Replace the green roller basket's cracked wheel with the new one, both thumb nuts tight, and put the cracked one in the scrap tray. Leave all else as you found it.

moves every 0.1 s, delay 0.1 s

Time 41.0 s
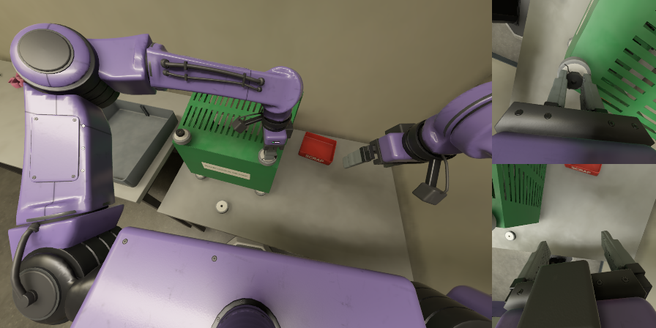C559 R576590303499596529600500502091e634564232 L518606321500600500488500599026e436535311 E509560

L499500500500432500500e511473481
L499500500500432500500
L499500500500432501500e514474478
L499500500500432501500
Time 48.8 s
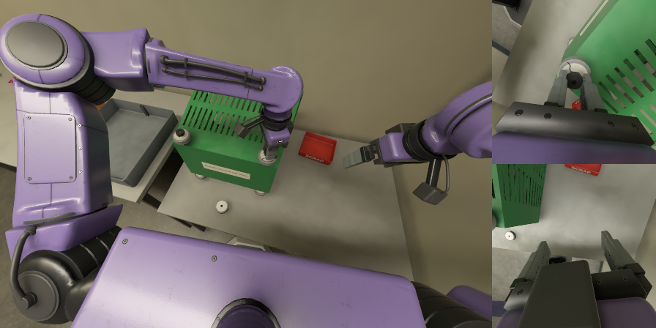C559 R576589303499596529600500502091e634564232 L518606321500600500468500595026e436533310 E509560

L499499500500434500500
L499499500500434500500e512474479
L499499500500434500500
L499499499500434500500e515476477
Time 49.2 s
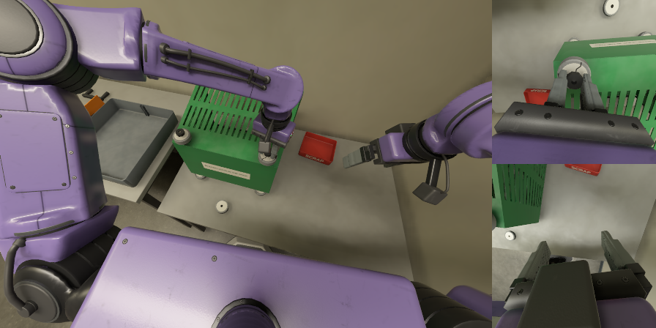C559 R576589303499596529600500502091e634564232 L518605321500600500409500542026e440524303 E509560

L499499499500434500500
L499499499500434500500e518479475
L499499499500434500500
L499499499500434500500
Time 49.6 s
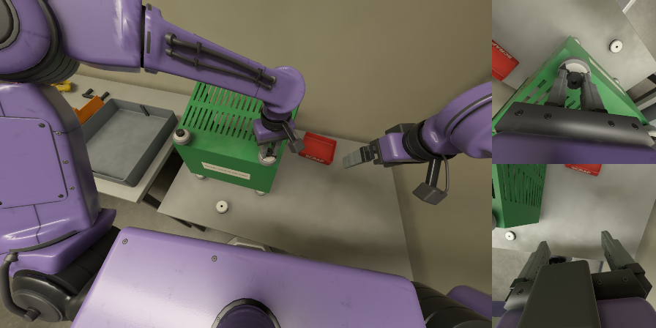C559 R576590303499596529600500502091e634564232 L518606321500600500407500464026e446516295 E509560

L500499499500434500500e523484472
L500499500500434500500
L500499500500434500500
L500499500500434500500e525492471
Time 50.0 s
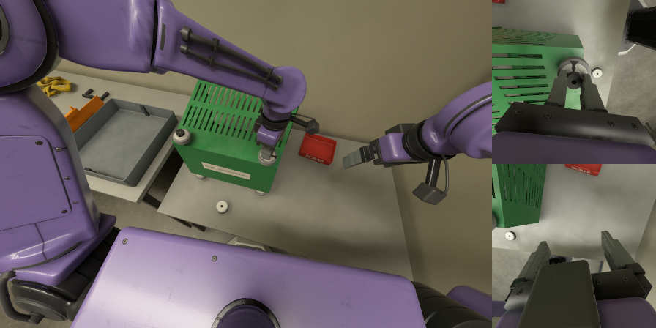C559 R576590303499596529600500502091e634564232 L518606321500600500462500407026e454510285 E509560

L500499500500438500500e529494467
L500499500500457500500
hold
L500499500500495500500
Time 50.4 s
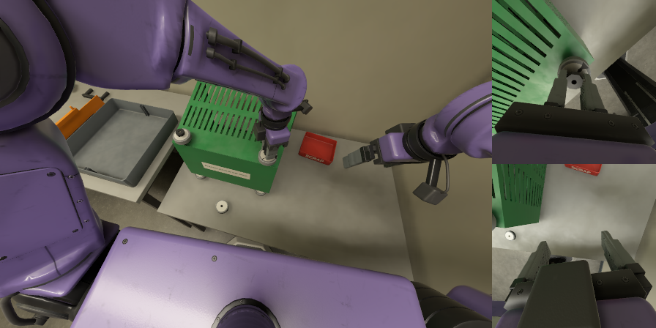C559 R576589303499596529600500502091e634564232 L518605321500600500528500404026e463507274 E509560

L499498500
L499498500500500500500
hold
hold
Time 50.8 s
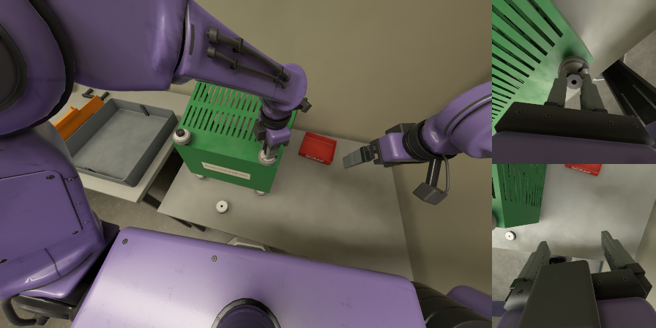C559 R576589303499596529600500502091e634564231 L518605321500600500530500405026e463507273 E509560

hold
hold
R487501504500498500500 L500487501e501497491
R472501509500495500496 L499474503501501500500e498494487
R455502514500491500500 L495467517504506499500e492493489
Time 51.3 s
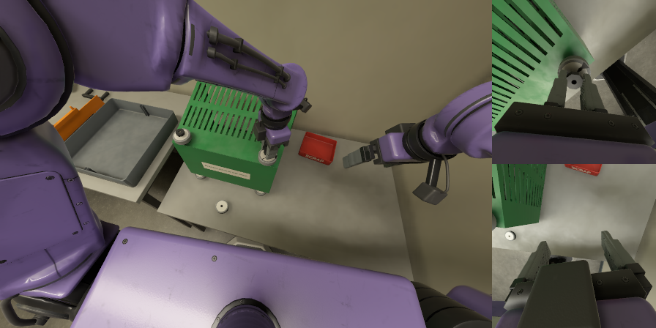C559 R575589303499596530600500503091e634564232 L518604321500600500530500405026e463507272 E509560

R446502517501489500494 L488473531508511497500e485495500
R441503519501488500500 L484481546511516496500e481498509
R439503520501487501500 L482487552512518495500
R440503520501487501500 L483490553513519495500
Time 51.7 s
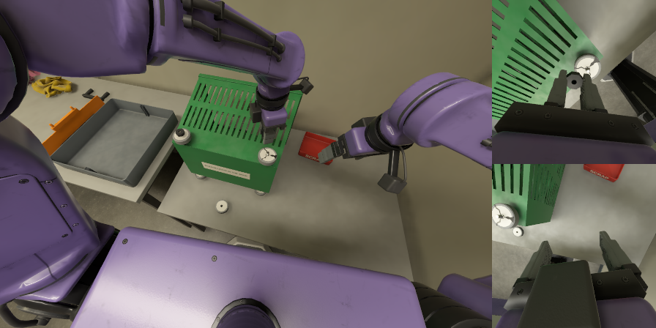C559 R558590309496595530599500514085e630558250 L515594330503600508519507402026e459505271 E509560

R440503519502487501497 L484490552513518495500
R440503518502488501500e465492550 L486492544512515496500
R440503518502488501500e462496548 L488493535510512497500
R443506517502488501500e462501543 L493496521506507498500
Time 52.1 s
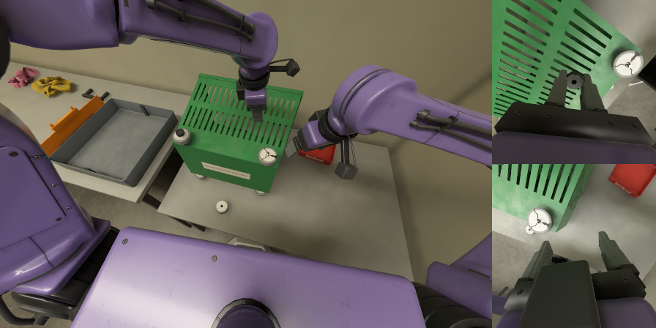C559 R537592315491595530596500529082e619553269 L509590348512597520498521402026e452506277 E509560

R450511516502489501500e465505536 L497498509503504499500
R466517510
R482520506501496501497
R495515502501498501497
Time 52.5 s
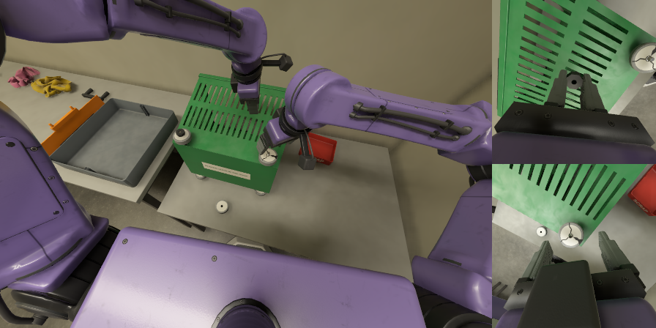C559 R519595321487595529591500541082e607554282 L508589353516596525492526404026e450506279 E509560

hold
R500501500500500500500
L500500500
hold
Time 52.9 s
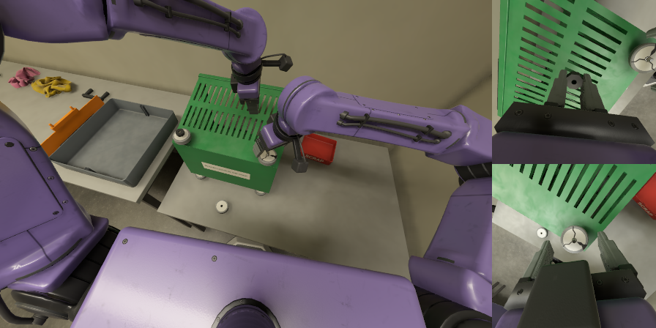C559 R518599321486594530590500543079e606556283 L507589353516596525492526404026e449506279 E509560

hold
hold
R501509499
R501517499500500500496
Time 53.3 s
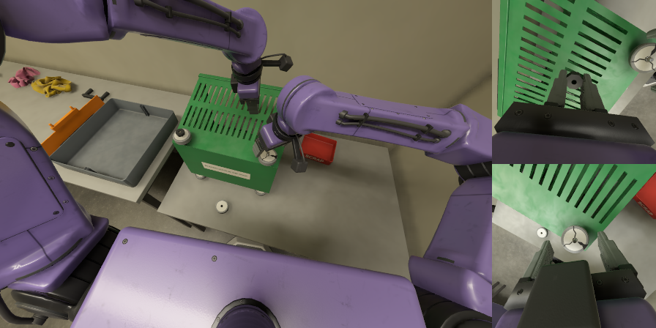C559 R517599321486595530591500542079e606556283 L508589353516596525492526404026e449506279 E509560

R501525499e504516501
R500525500500500500496e502516502
R500522500e502517502
R500517500e502512501
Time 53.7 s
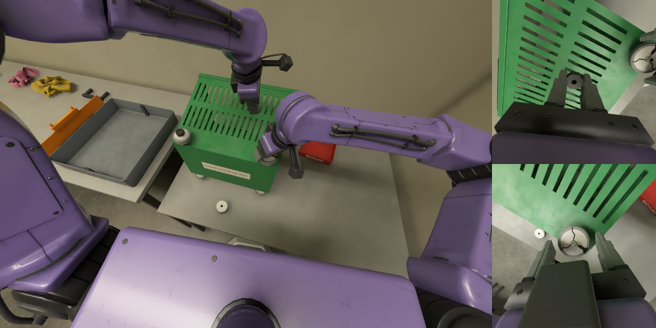C559 R518607321486595529591500542072e607560284 L508589353516596525492526404026e449506279 E509560

R500511499e502506500
Re501503500
hold
hold
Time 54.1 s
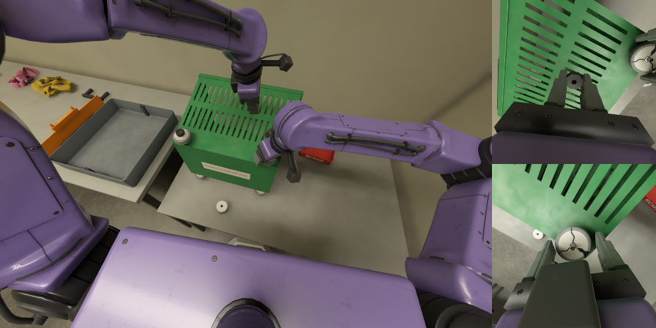C559 R518611321486595529591500542072e607563284 L508589353516596525492526404026e449506279 E509560

hold
R500500500500500500460
R500500500500500500460
R500500500500500500460
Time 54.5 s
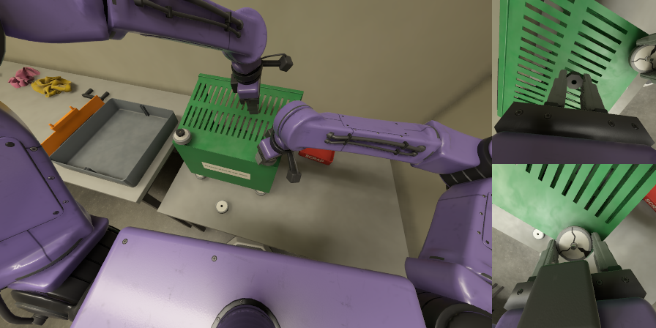C559 R518611321486595529591500542059e607563284 L508589353516596525492526404026e449506279 E509560

R500500500500500500490
R500500500500500500490
R500500500500500500490
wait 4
R500487500
R500474500
R500462500
R502461500e499479496
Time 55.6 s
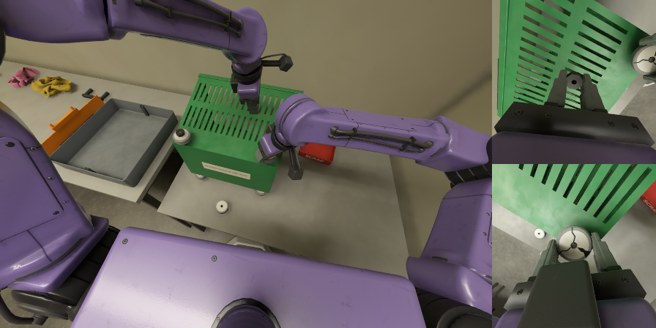C559 R518606321486595529591500543059e607561284 L508589353516596525492526404026e449506279 E509560

R512463503500502500500e506484491
R526468506500504500500e514490485
R543479511499507500500e526497476
R556491513499508500500e530505471
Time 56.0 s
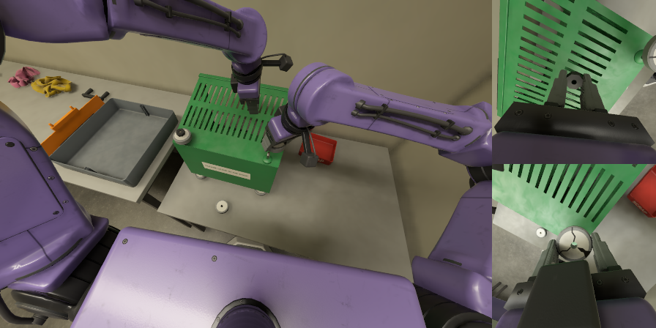C559 R523593322487595530592500540059e609555281 L508589353516596525492526404026e450506279 E509560

R563500516499510499500e532510468
R563505517499510499500e529514469
R561511520499511499500
R557518523499511499500
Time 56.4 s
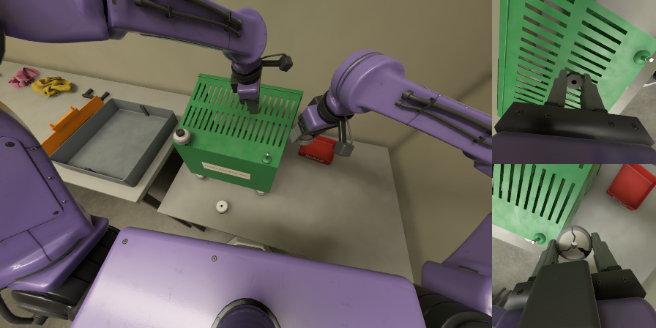C559 R544593328490595530596501529059e619557270 L508589353516596525492526404026e449506279 E509560

R551527527500511499500
R546534530500511499500
R539542531501510500500e505521495
R533546532501510500500e502522500
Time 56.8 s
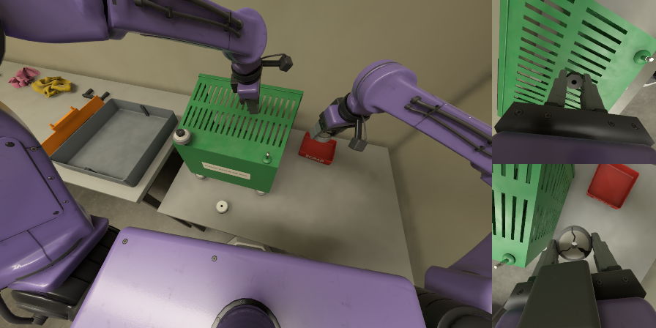C559 R563602338495595530599500516059e625563263 L508589353516596525492526404026e449506279 E509560

R529548533502510500500e499524505
R527548533502510499500
R527549534502509499500
R527549533502509500500
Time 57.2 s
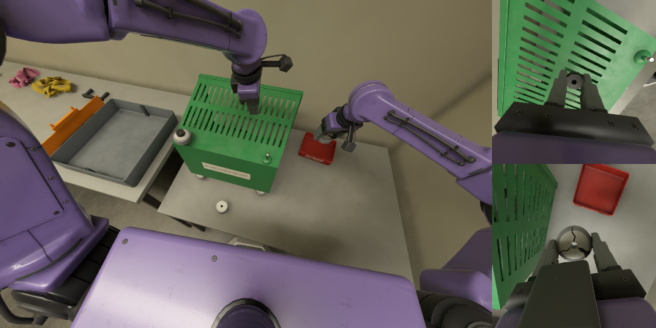C559 R574620349499595531600500504059e625571264 L508590353516596525492526404026e449506279 E509560

R527549534502509500500e492520511
R527549533502510500500e489522514
R527549534502510500500
R527548533502510500500
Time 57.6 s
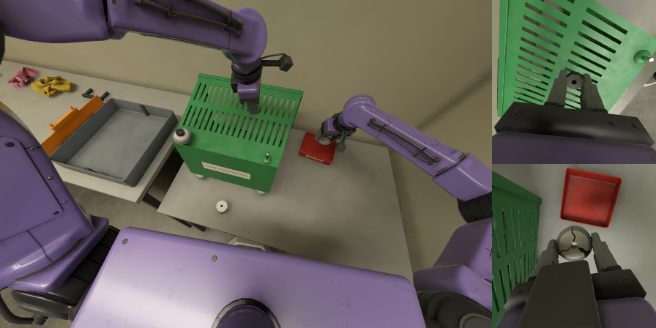C559 R584637361502595532600500492059e622577268 L508589353516596525492526404026e449506279 E509560

R526548533502509500500
R524549530502509500500
R519549525502507499500e479523517
R513549518501505499500e479524514
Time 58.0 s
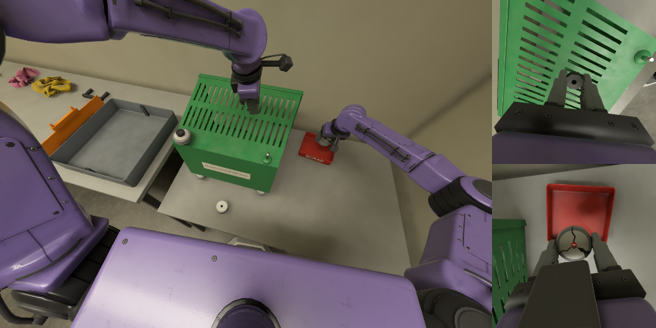C559 R593654372506594533598501481059e616584274 L508589353516596525492526404026e449506279 E509560

R506542511
R501533505501501500500
R498519502
hold
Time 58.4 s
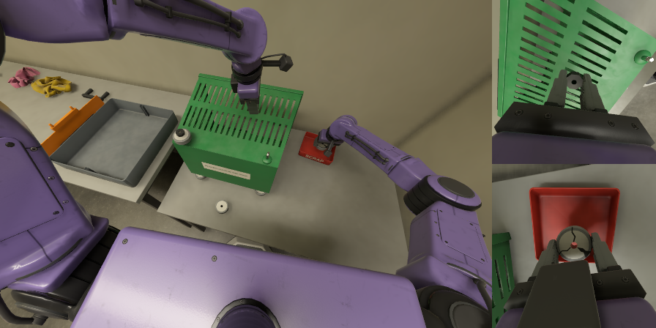C559 R596669375508594533597500478059e610591279 L508589353516596525492526404026e449506279 E509560

hold
hold
hold
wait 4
R499509500
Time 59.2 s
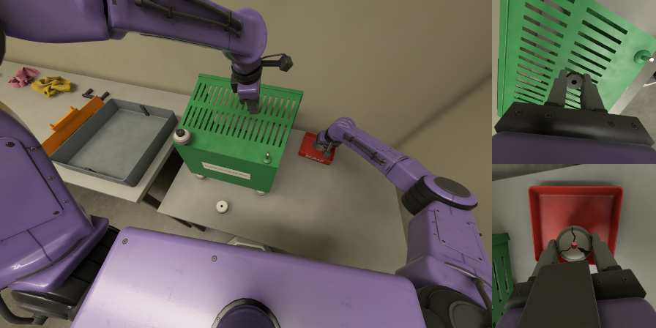C559 R596670376508594534597500478059e609592279 L508589353516596525492526404026e449506279 E509560

R499518500
R500528500
R500529500
R500526500
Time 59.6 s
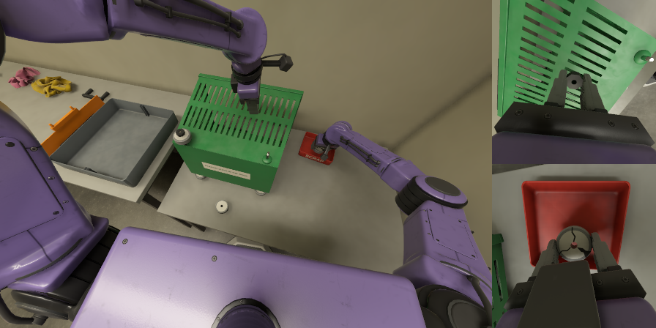C559 R596677376508594533597500478059e607594280 L508589353516596525492526404026e449506279 E509560

R500521499e491513501
R500512500
hold
hold
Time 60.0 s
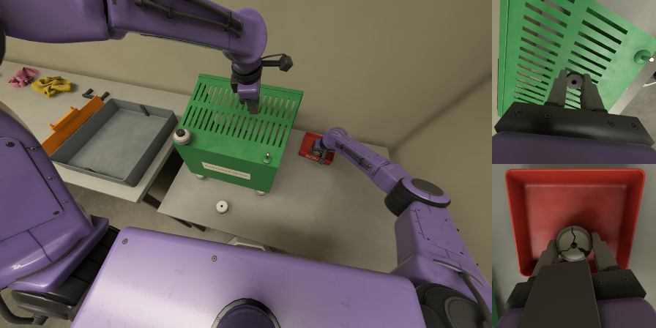C559 R596684375508594534597500478059e603598281 L508589353516596525492526404026e449506279 E509560

R500500500500500500517
hold
hold
hold
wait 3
